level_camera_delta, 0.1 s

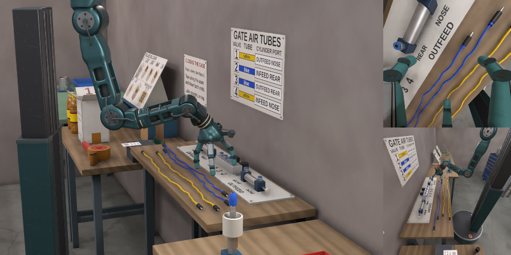R 77 617 1999, 13 99 -6, -91 9 -40, 136, tips 0 -77 153, 66 38 153, -66 38 153. Base. Camera 697, 0 23 97, 100 1 0

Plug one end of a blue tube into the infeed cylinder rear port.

R481489545499490498483t500508500i491495500m509495500 B500500500
